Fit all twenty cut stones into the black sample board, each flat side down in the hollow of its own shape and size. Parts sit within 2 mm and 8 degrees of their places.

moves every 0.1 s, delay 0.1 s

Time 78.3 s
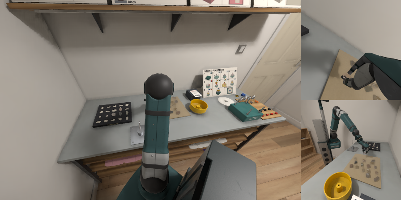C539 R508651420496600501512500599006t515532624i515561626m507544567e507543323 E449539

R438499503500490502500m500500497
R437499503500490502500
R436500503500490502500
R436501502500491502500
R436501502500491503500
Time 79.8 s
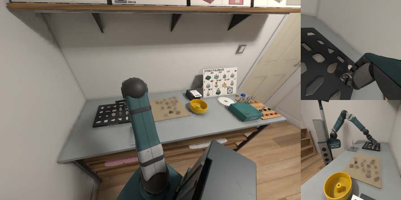C539 R445657424490599497478500598006t515532625i515561626m507544564e485551332 E449539

hold
R500502500500499500500
R500504501501498499500
R500504501
R501504500
R501504499
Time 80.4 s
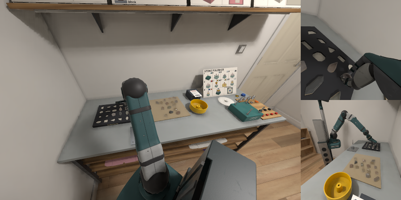C539 R445658424491600498477500597006t515532625i515561626m507544564e484552333 E449539

R500504500
hold
hold
hold
Rt501504499i501496499
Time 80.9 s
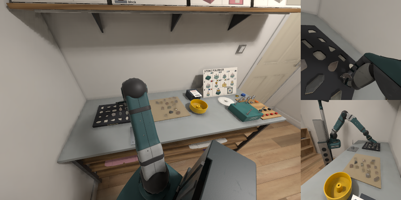C539 R445659424491600498477500597006t515532625i515561626m507544564e484552333 E449539

Rt501500500i500499500
R500500500t500498500i500502500
Rt500496500i500504500
Rt500492499i500509499m500500502
Rm500499505
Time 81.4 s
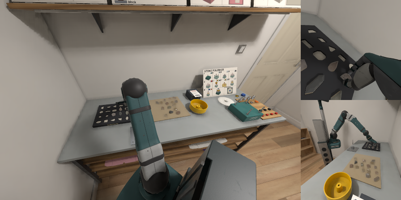C539 R445659424491600498477500597012t516527625i516565626m507544564e484552333 E449539

Rt500496500i500505500m500499504
Rm500500506
Rt500501500i500499500m500500506
hold
R501494500
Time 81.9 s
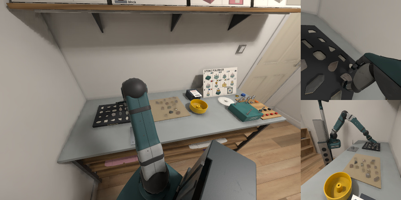C539 R445659424491600498477500597017t516524624i516569625m507543572e484552333 E449539

R502485501m499500502
R512481504500502499500
R529482509500504499500
R543487513500506498500
R552493516500507497500
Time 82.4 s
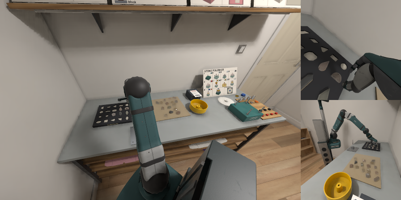C539 R456651427492600499482500598017t516524624i516569625m506543574e489549330 E449539

R557497518500507497500
R559499519500507497500
R559500519501507497500
R560500519501507497500
R560500518500507497500
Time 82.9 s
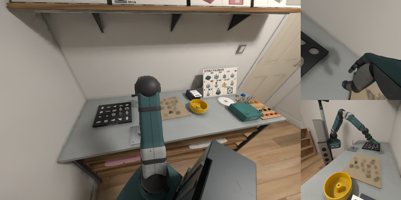C539 R484651436497600500494500600017t516524624i516569625m506543574e497550333 E449539

R560501518500507497500
R558503517500506497500
R553505516500505497500
R541509512501504498500
R527513508501503498500
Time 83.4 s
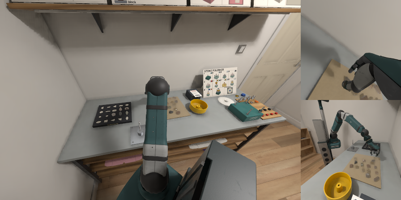C539 R513652445502600499506501600017t516524624i516569625m506543574e507555339 E449539

R515512504
hold
hold
R501500499500500500500
R501500500
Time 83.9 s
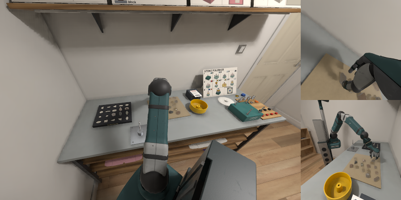C539 R518656446503600500507500600017t516524624i516569625m506543574e510558342 E449539

R501503500
R500509500
R500513499500501501500
R500513500
R501509500
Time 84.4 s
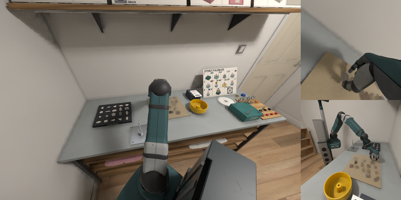C539 R519661446502600500508500600017t516524624i516569625m506543574e510560344 E449539

hold
hold
hold
R500500500t499504500i499496500
hold
Ri500496500
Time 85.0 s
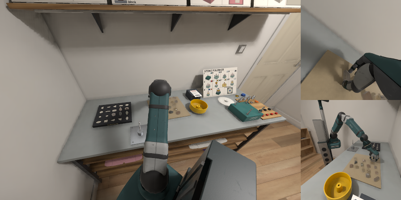C539 R519662446502600500509500600013t515527624i515567625m506543574e510560344 E449539

Rt500503500i500495500
Rt500503500i500495500
Rt500499500i500499500
Rt500501500i500498499m500500499
Rm500500498
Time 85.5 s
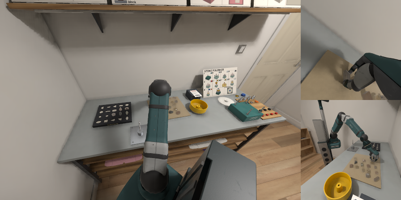C539 R519662446502600500509500600012t515527624i515565626m506543574e510560344 E449539

R499501500500497498500t500504499i500497499
R499501500500491494500m500500498
R498500499500487491500m500500498
R498500499500486490500
R498500499501486489500
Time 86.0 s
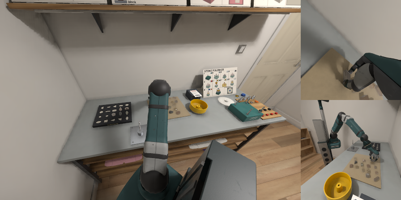C539 R519662446514599501492500600011t515528624i515564625m506543571e510560344 E449539

R498500500502485489500
R498500499502485489500
R498501498503486489500
R498501498504486489500
R498501498504487489500
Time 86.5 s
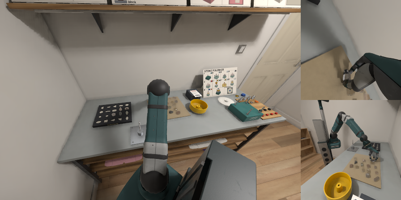C539 R518662446532594511468500595011t515528624i515564625m506543571e508559343 E449539

R498501499505487489500
R498501498506487488500
R499501498507488488500
R499501498507489489500
R499501498506492492500
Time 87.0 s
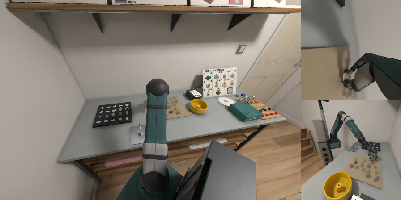C539 R518662446548582532445500583011t515528624i515564625m506543571e507557342 E449539

R499501499503496496500
hold
hold
hold
R500489500t501507499i501494499m500500499
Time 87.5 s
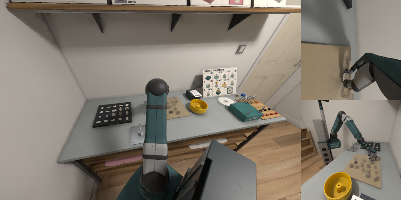C539 R518662446550579535442500581011t515528624i515564625m506543571e507557342 E449539

R496479499t501509498i501492498m500500497
R481475497500497501500
R464478494499494501500m500500497
R451485492499492501500m500500497
R442492491499491502500m500500497
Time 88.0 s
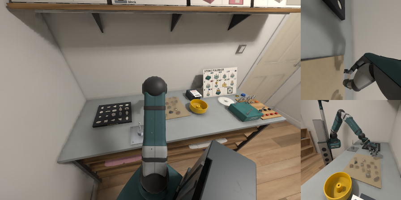C539 R504652444546580539436500577009t515529624i515564625m506544567e502551335 E449539

R438497491498491502500
R438500491498490502500m500500497
R437500491499490501500
R436500490499490501500
R437500490498490502500m500501499
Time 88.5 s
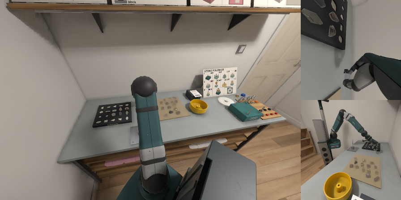C539 R471651439537582544423500564009t515529624i515564625m506544563e491550333 E449539

R436500490498491502500
R436500490498491502500
R436499490499490501500
R436499490499490501500
R436500489498491501500
